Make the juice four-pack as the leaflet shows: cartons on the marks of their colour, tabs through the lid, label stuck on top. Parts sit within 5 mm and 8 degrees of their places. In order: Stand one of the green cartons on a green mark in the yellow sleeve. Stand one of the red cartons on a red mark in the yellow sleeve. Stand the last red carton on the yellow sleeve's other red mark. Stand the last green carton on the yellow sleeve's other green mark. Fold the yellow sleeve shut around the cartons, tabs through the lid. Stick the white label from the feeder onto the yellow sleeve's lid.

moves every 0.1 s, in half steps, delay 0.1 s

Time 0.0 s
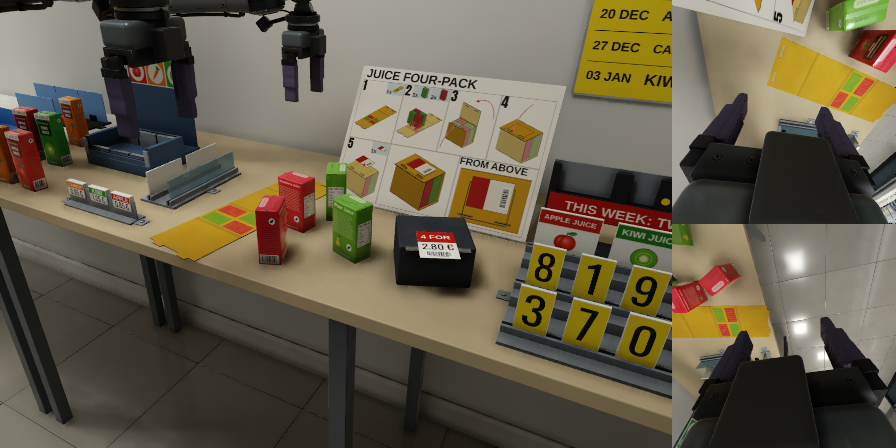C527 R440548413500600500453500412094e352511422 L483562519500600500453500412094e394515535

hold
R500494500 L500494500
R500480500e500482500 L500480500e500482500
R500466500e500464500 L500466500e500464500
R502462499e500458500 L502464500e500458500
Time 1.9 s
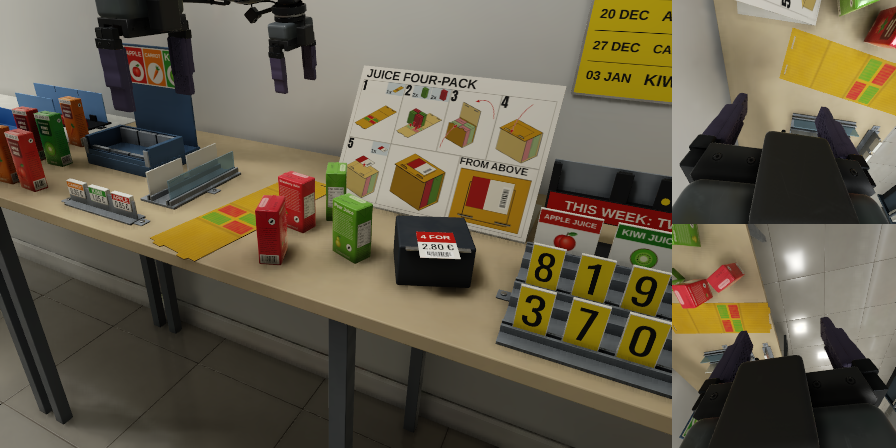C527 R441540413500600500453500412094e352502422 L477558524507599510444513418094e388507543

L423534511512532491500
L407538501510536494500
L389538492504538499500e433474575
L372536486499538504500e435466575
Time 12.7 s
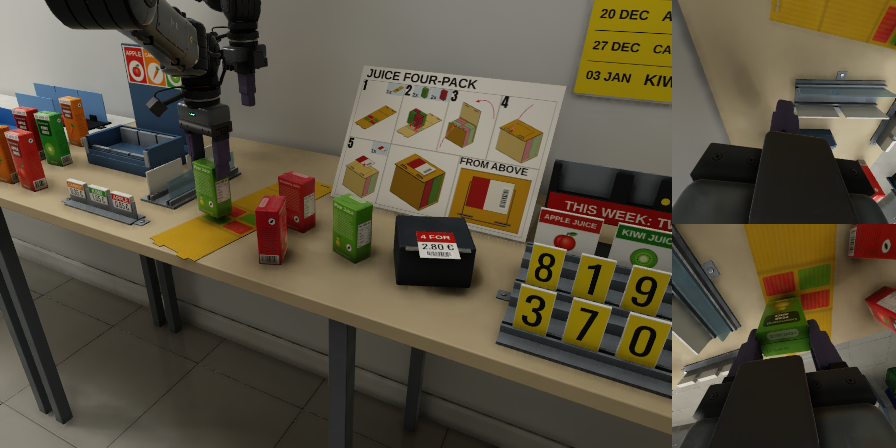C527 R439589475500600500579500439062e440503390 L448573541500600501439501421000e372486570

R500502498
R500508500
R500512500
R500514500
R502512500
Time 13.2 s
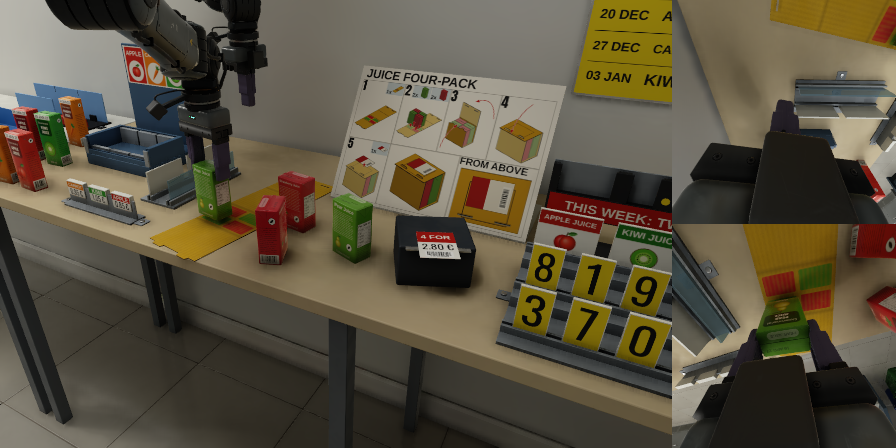C527 R439591475500600500579500439062e440503391 L448573541500600501439501421000e372486570

R502510500500500500507
hold
hold
hold
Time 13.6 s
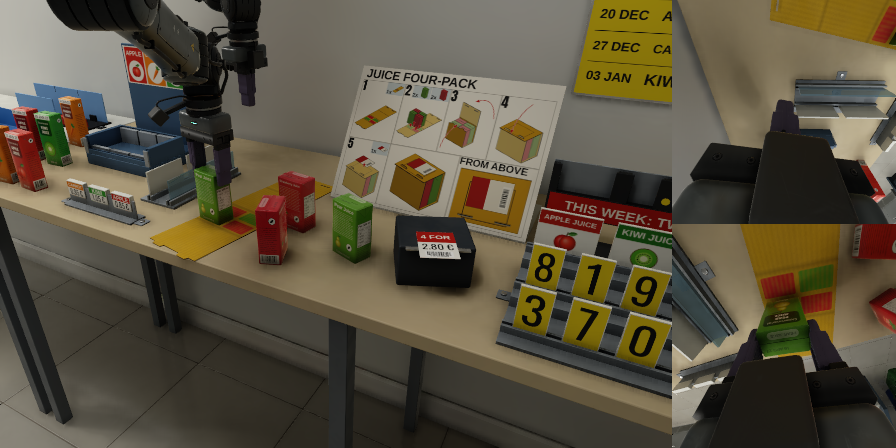C527 R439593475500600500579500439062e439503392 L448573541500600501439501421000e372486570

hold
hold
hold
hold
R500486500
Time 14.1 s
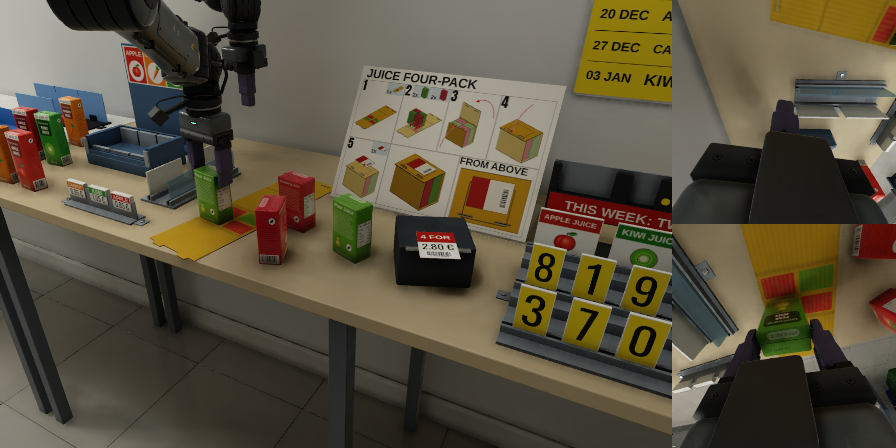C527 R439593475500600500579500439069e439503392 L448573541500600501439501421000e372486570

R500472500
R511456496
R528446496500500500516
R556452491
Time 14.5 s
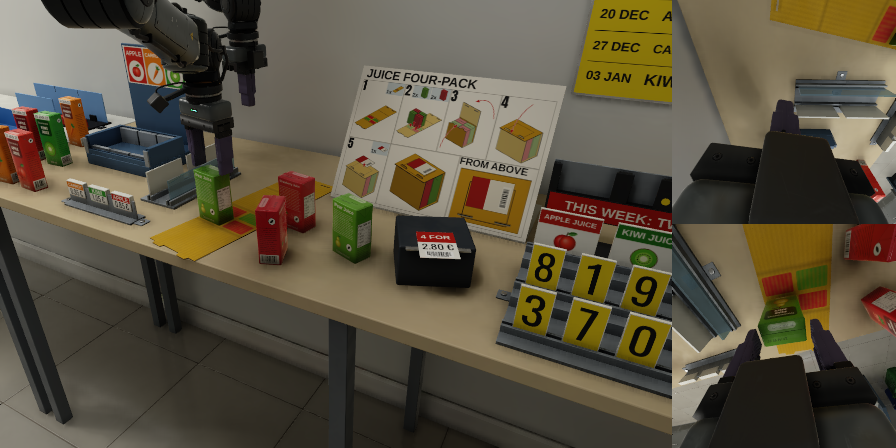C527 R441586475500600500579500439069e439503389 L448573541500600501439501421000e372486570

R583470487
R603490483
R611504481500498500500
R612510479
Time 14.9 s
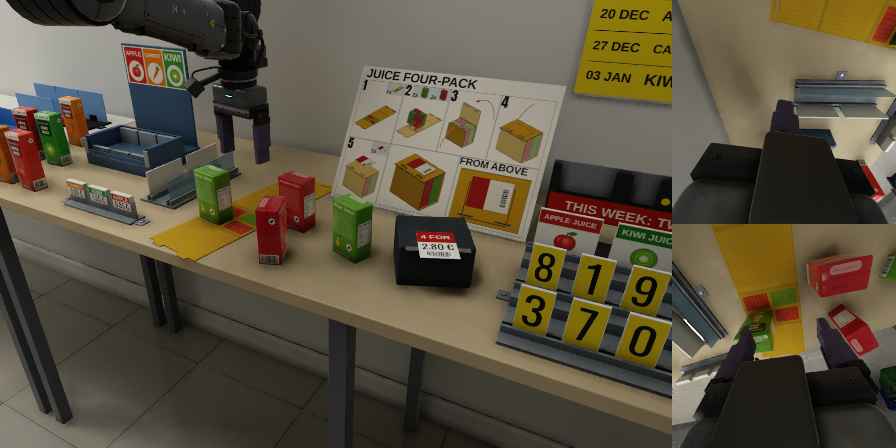C527 R460581472500600500579500439085e431502389 L448573541500600500439500421000e372486570

R605510480500498500500
R582508484
R556504491
R528502494
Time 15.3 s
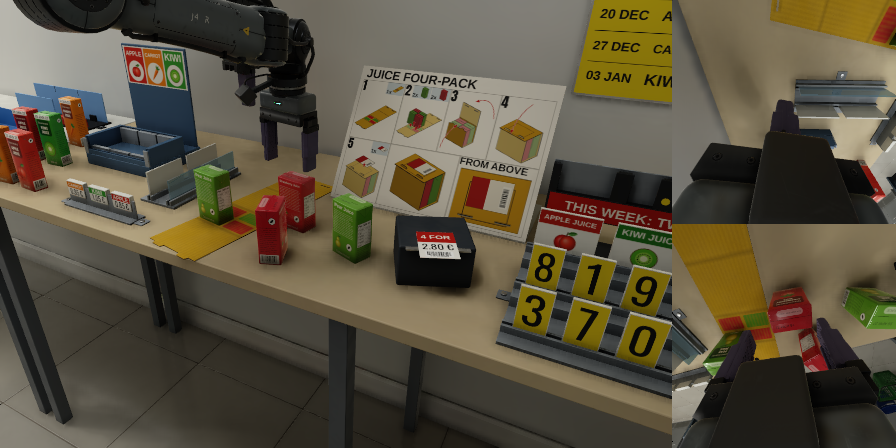C527 R479583469499600500580501440085e427505399 L448573541500600501439501421000e372486570

R509500498
R500500500
hold
hold
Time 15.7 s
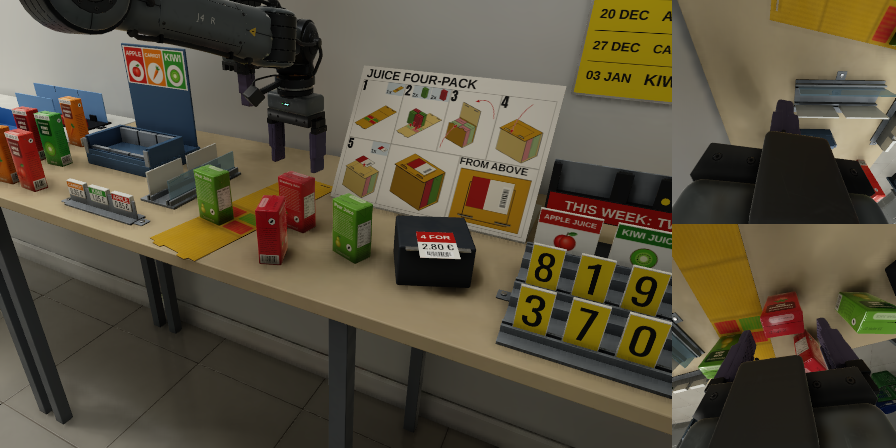C527 R482583468500600500580500440085e428505401 L448573541500600501439501421000e372486570

R498510500500498500500
R498522501
R500536502
R500544502500498500500
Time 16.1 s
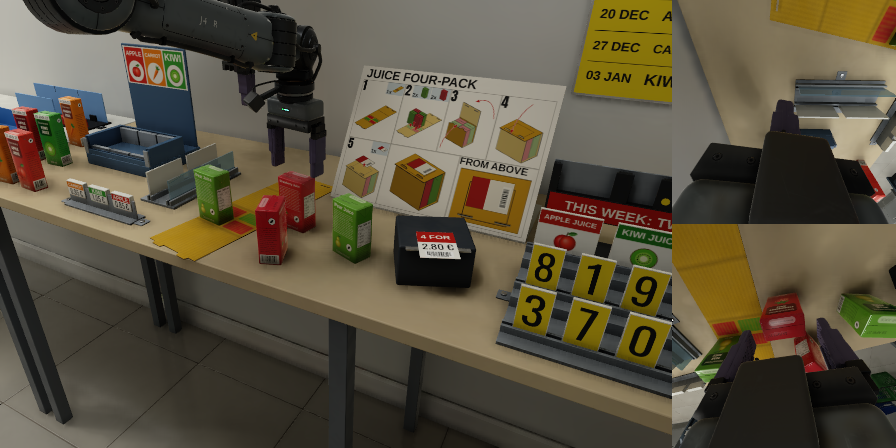C527 R481586468500600500581500441085e429505400 L448573541500600501439501421000e372486570

R500538500
R498528500
hold
R500504500
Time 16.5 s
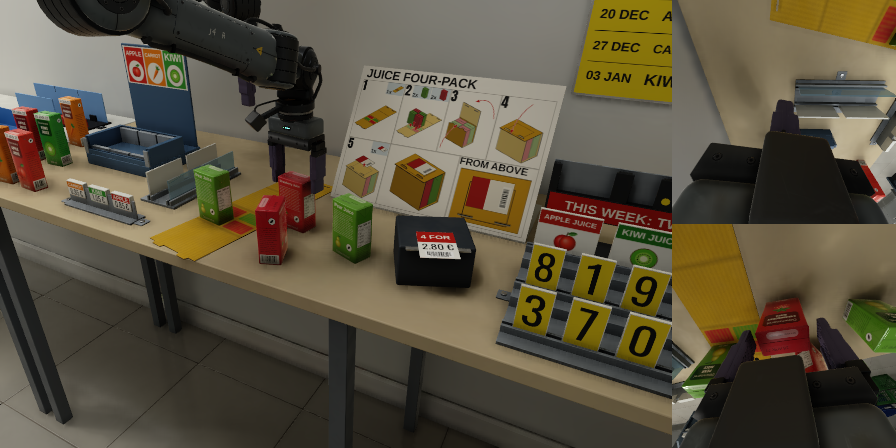C527 R481594468500600500581500442085e433506400 L448573541500600501439501421000e372486570

hold
R500500500500500500474
hold
hold
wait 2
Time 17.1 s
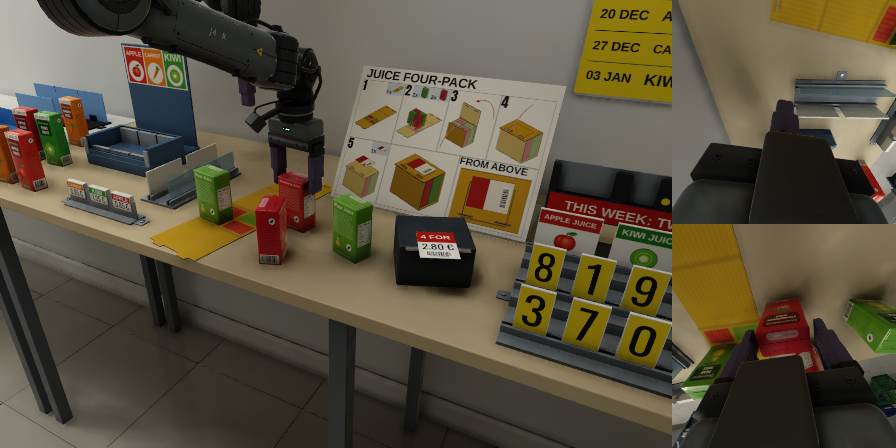C527 R481594468500600500581500442069e433506400 L448573541500600501439501421000e372486570

hold
hold
hold
R498490501
R492480506
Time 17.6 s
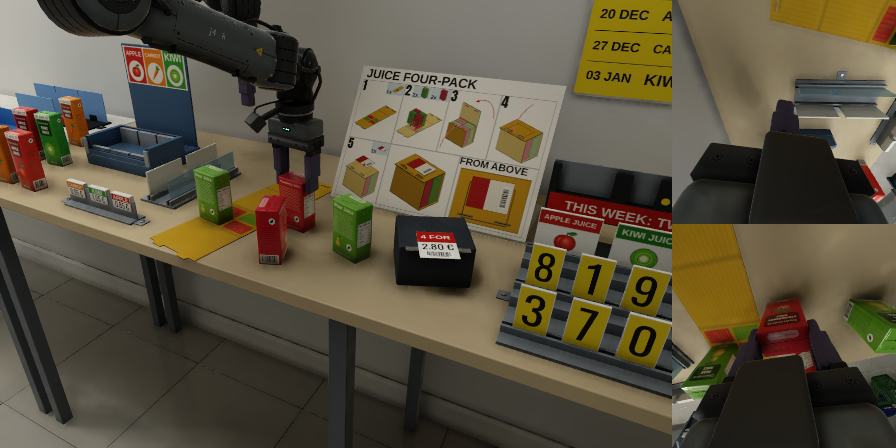C527 R481594468500600500581500442061e433506400 L448573541500600501439501421000e372486570

R473474518500502500500
R453472534
R433480548500502500500
R423488556500504500500
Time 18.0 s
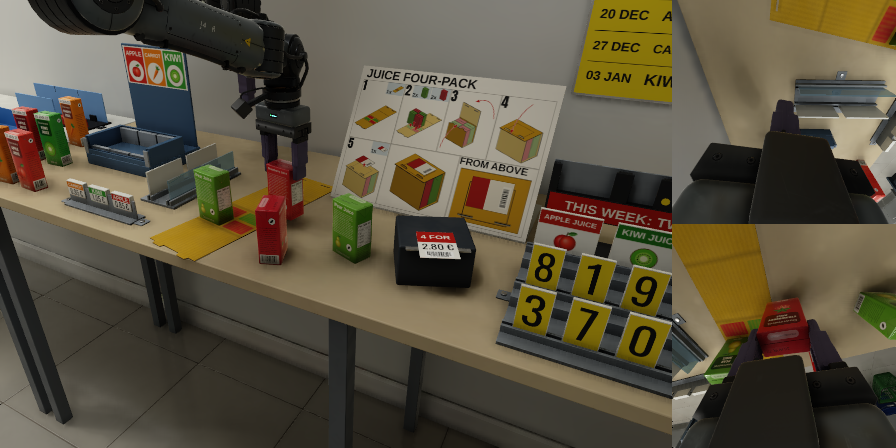C527 R474588474500600500580500441061e431505399 L448573541500600501439500421000e372486570

R417492556
R418494552500502500500
R426502536500502500500
R436506518
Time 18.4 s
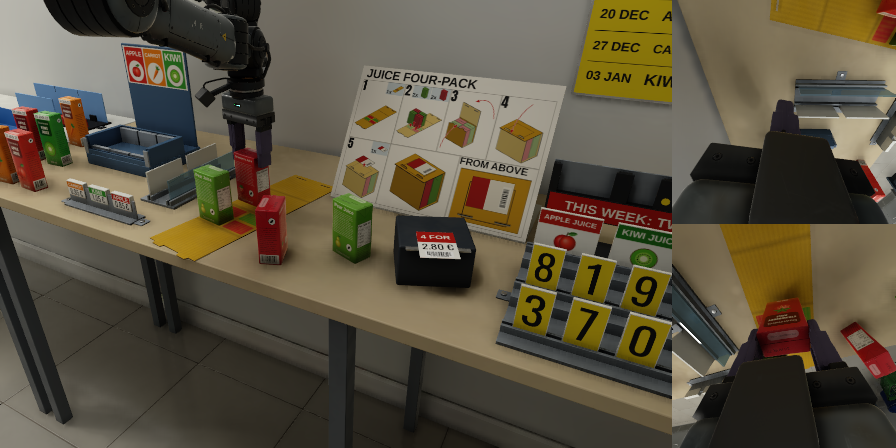C527 R456587485500600500579500439061e435506400 L448573541500600501439501421000e372486570

R454508502
R472506496
R489504495
hold
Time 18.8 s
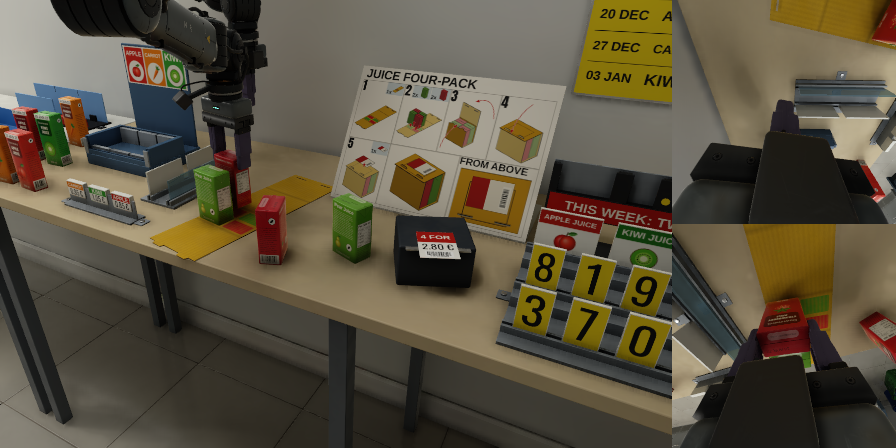C527 R447589485500600500579500439061e437506400 L448573541500600501439501421000e372486570

hold
hold
R497502497
R495506495
R494512492
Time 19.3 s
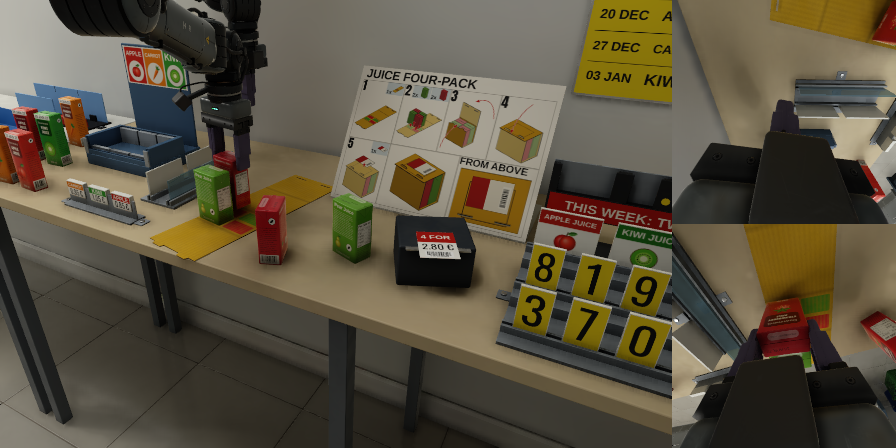C527 R447590485500600500579500439061e437506400 L448573541500600501439501421000e372486570

R496516493
R497514495
R499510498500500500508
hold
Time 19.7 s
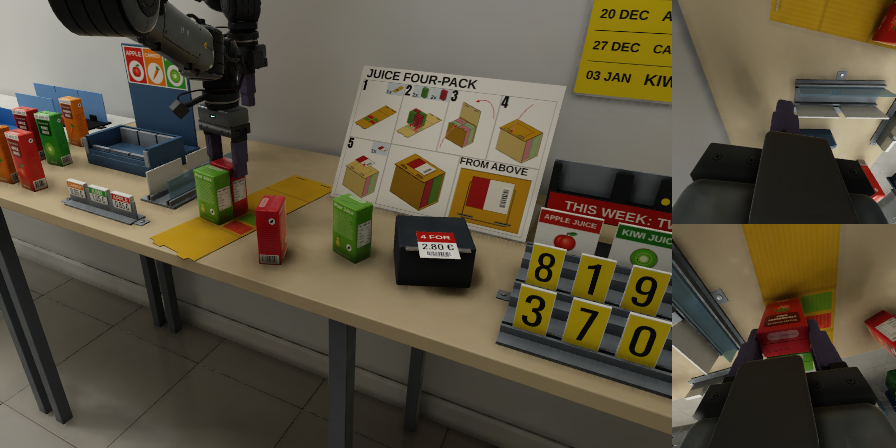C527 R446593484500600500579500439061e437506399 L448573541500600501439501421000e372486570

hold
hold
hold
hold
R500486500
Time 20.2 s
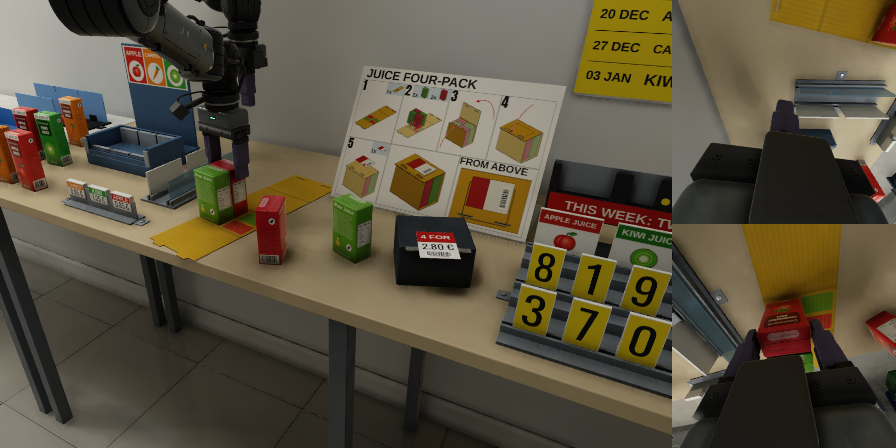C527 R446593484500600500579500439069e437506400 L448573541500600501439501421000e372486570

R500468498
R510450484
R523440464500494500494
R540454435500480500500
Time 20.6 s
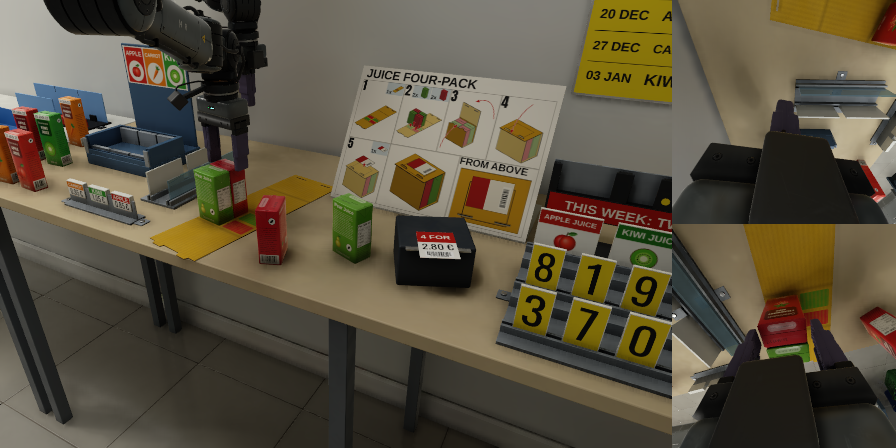C527 R446587483500600500579500439069e436505396 L448573541500600501439501421000e372486570

R554478410500468500500
R564498394500456500500
R567506389498450500500e464472452
R569510389499448498500
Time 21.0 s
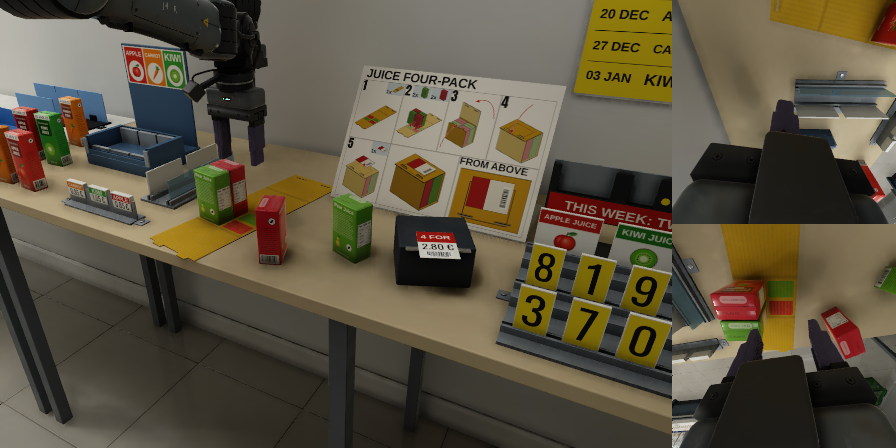C527 R458581465499600501591501458063e428499384 L448573541500600500439500421000e372486570

R568510395500450498500
R550508417500462500500
R532504444500474502500
R517502473
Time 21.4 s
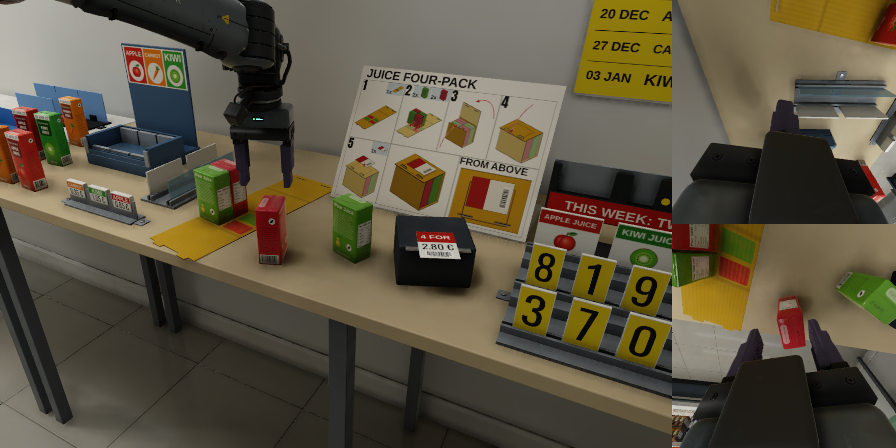C527 R471583443500600500600500492063e425495376 L448573540500600500439500421000e372486570

R506500493498496500500
hold
hold
R498510501500506500500
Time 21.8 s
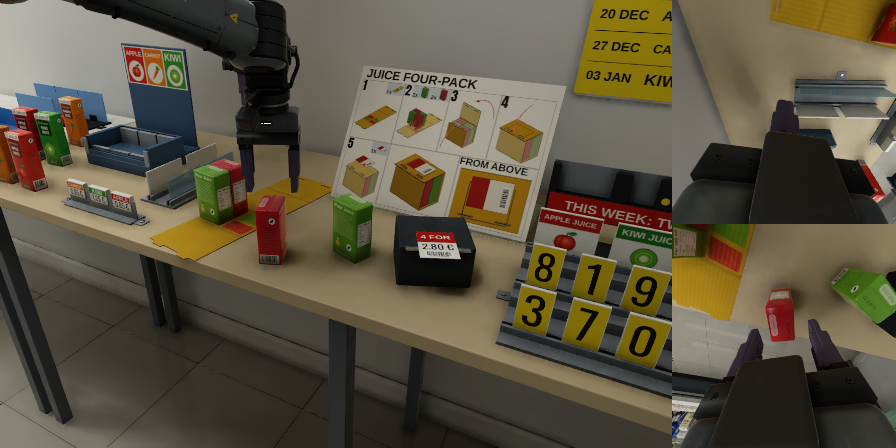C527 R473583439500600500600500499063e426495376 L448573541500600501439501421000e372486570

R496522501502510500500
R494536501500510500500
R496546499500508498500
R498540500
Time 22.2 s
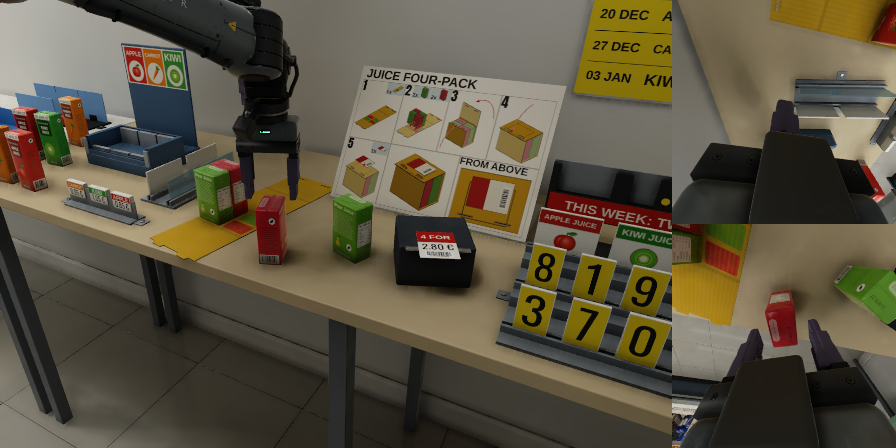C527 R473587440500600500600500493063e428494375 L448573541500600501439501421000e372486571

R500528500
R498514500
R500504500
hold
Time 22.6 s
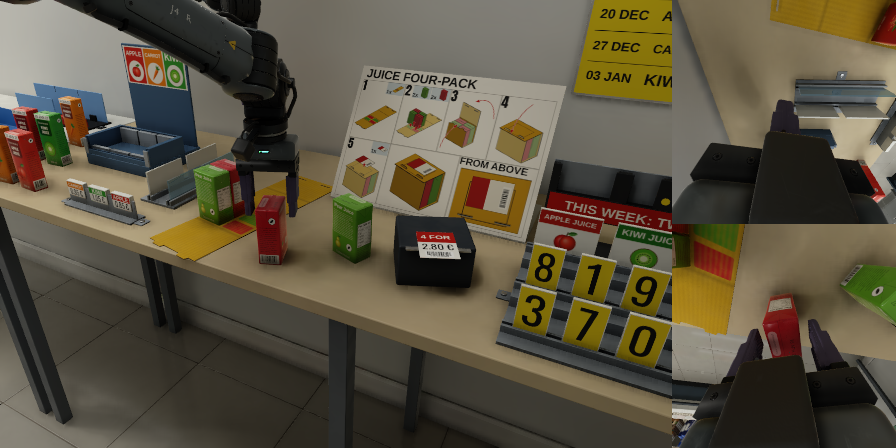C527 R472594440500600500600500491063e430495375 L448573541500600501439501421000e372486571

R500500500500500500474
hold
R500500500
hold
hold
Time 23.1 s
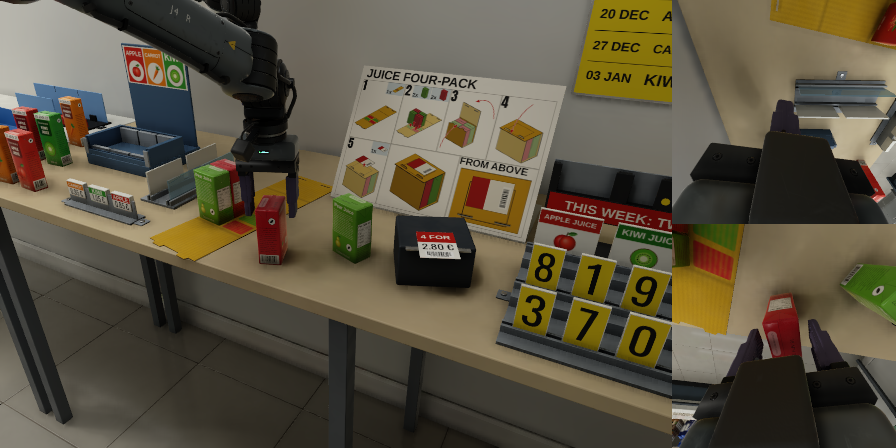C527 R472594439500600500600500492059e431495375 L448573541500600501439501421000e372486570

hold
hold
hold
R498488501500498500500
R495478503500492500500
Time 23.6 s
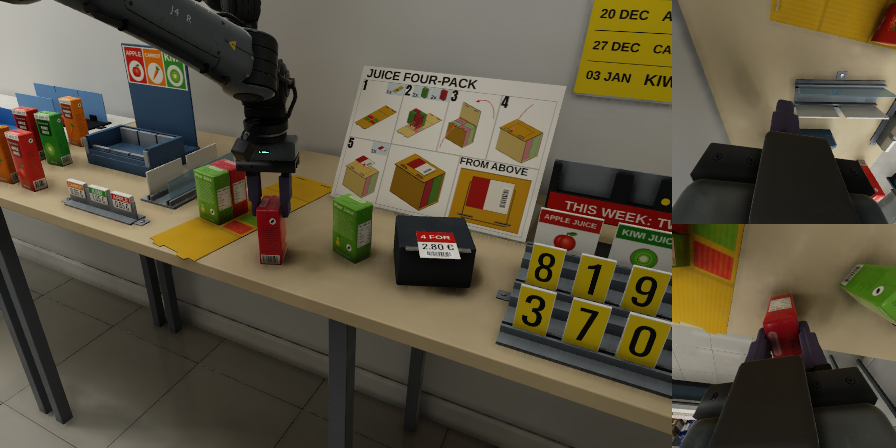C527 R472594439500600500600500492040e430495375 L448573541500600501439501421000e372486570

R487474511500476500500
R477474521500458500500
R467482527500442500500
R462490532500434500500
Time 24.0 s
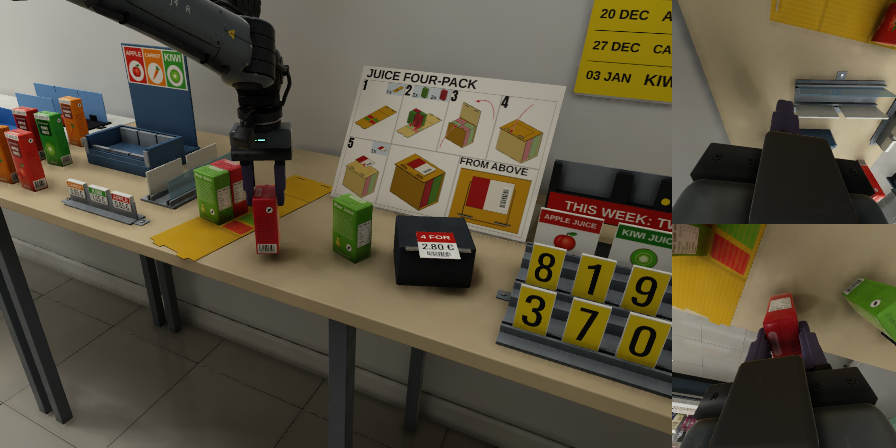C527 R469589442500600500600500509040e432494373 L448573541500600501439501421000e372486570

R459494534500432500500
R459494534500432500500
R461496534500436500500
R464498539500446500500
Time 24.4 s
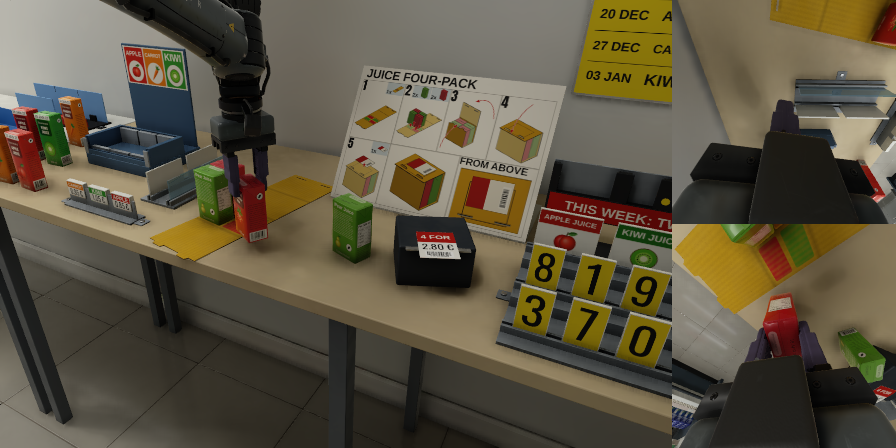C527 R460588449500600500582500557040e441493372 L448573541500600501439501421000e372486571

R468504548500464500500
R476508550500482500500
R484508543
R491504531
